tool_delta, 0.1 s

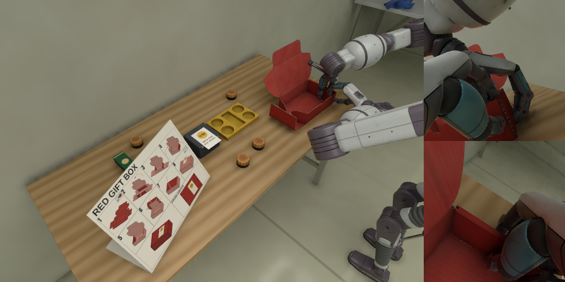R 548 895 1177, -15 99 -4, 69 13 71, 6, tips 21 43 153, 30 70 153, 6 69 153. L 587 857 1110, -39 66 64, 44 75 -50, 27, tips 22 -39 153, 30 -94 155, 6 -79 154. Base. Camera 1697, -3 72 69, 100 4 0

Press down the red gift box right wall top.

R500499501500499500494t499507498i500495498m500498499 L497509515495498501485t500500500i500513499m500500500
